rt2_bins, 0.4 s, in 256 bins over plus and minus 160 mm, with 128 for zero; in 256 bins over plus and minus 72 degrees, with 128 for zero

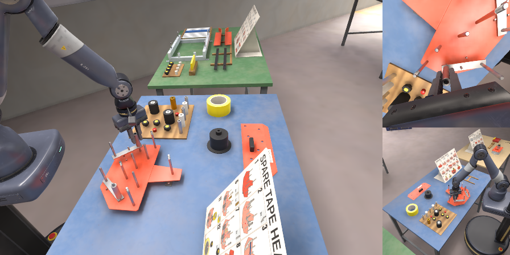R 445 118 86, 0 0 -100, -83 -56 0, 18. Base. Camera 625 -569 625, 4 79 -61, 99 -12 -9

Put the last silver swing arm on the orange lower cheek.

0 128 128 111 128 128 128 255 128 128 128
